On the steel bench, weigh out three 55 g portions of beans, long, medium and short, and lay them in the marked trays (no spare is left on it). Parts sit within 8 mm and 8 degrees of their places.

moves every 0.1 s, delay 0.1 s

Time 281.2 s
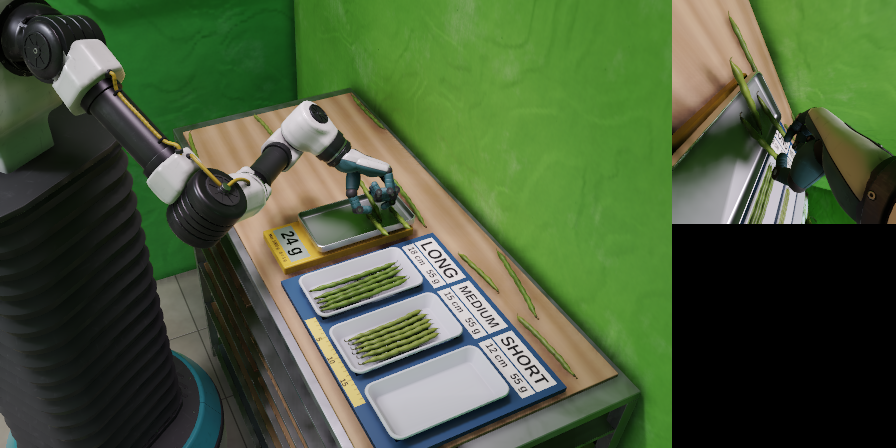C540 R522719519523581446592500538009t517530606i518564608m506543574r491540566l479539559e451670464

hold
hold
R499499501
hold
hold
B502506498
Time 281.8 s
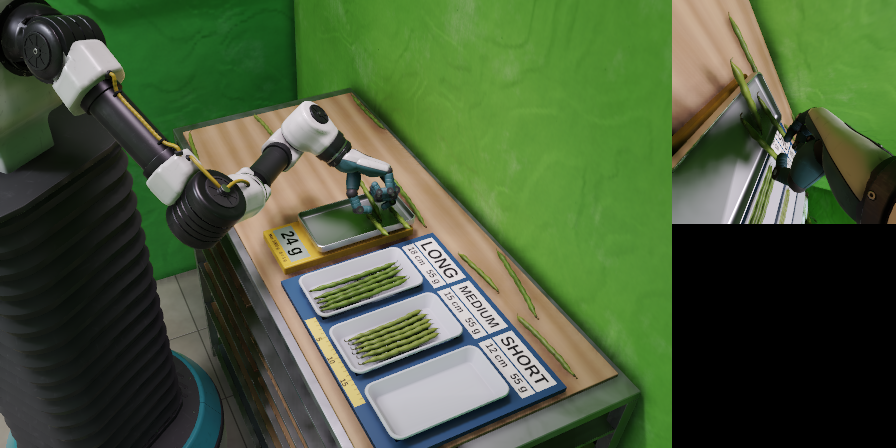C540 R522719519523581446592500538009t517530606i518564608m506543574r491540566l479539559e450671465

B504515493
B507526487
B511537483
B514545479
B516552476
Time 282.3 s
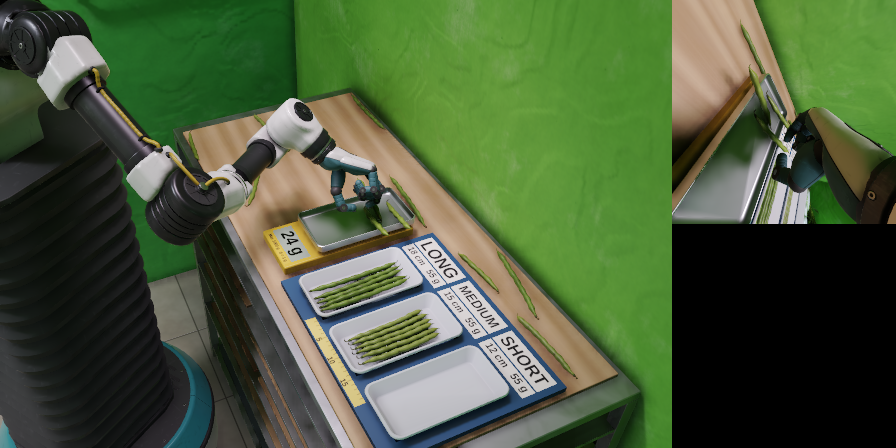C540 R512719521520581445594500534009t517530606i518564608m506543574r491540566l479539559e440671470

B518558473
B519561471
B519562471
B519563470
B518560471
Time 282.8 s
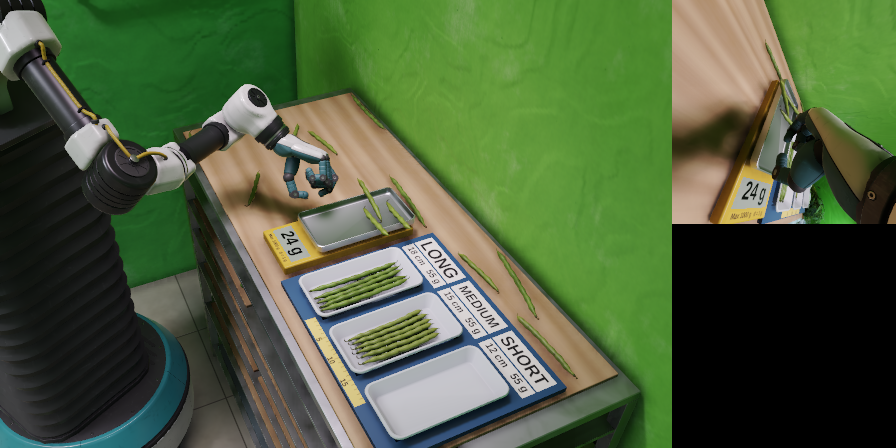C540 R486719532514581443597500523009t517530606i518564608m506543574r491540566l479539559e406671490

B517555474
B515550477
B513543480
B510533484
B507524488
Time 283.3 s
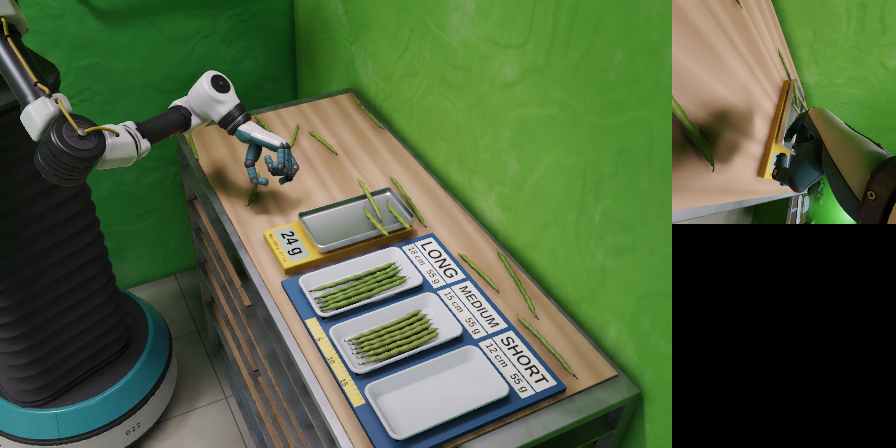C540 R468719541509581442599500515009t517530606i518564608m506543574r491540566l479539559e385671506

B503513494
hold
hold
hold
hold
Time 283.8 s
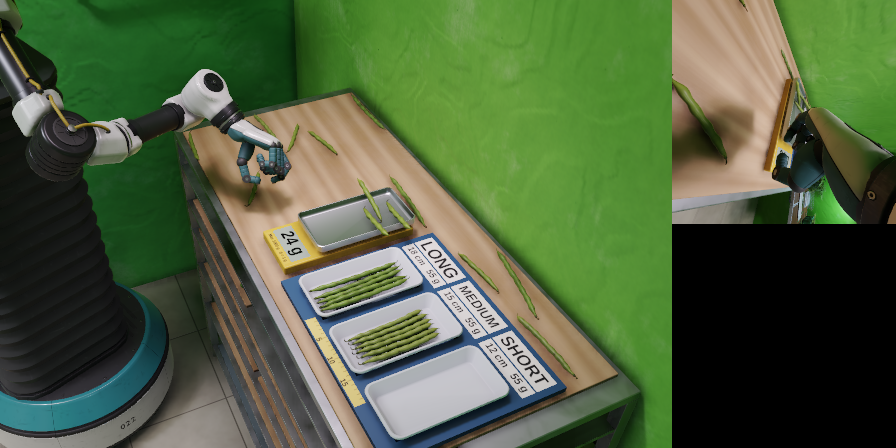C540 R466719541508581442599500514009t517530606i518564608m506543574r491540566l479539559e383671508

hold
hold
hold
hold
hold
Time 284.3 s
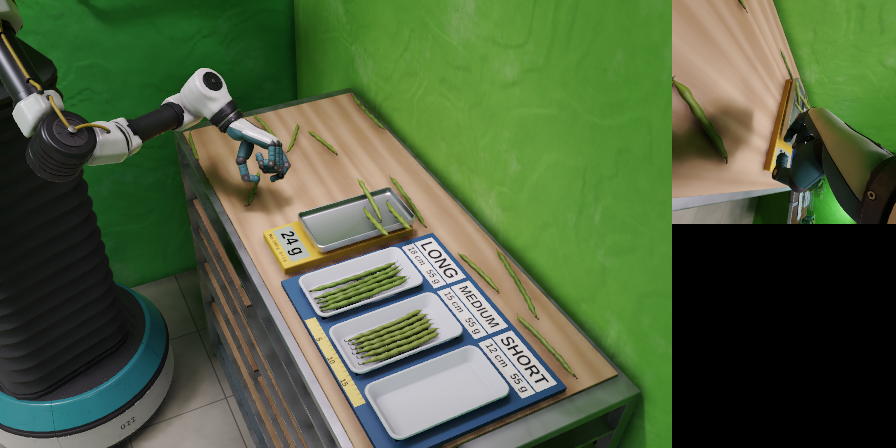C540 R465719542508581442599500514009t517530606i518564608m506543574r491540566l479539559e383671508

hold
R495503511503504500500
R491509521507507500500
R488513528509509501500
R487515531509511501500
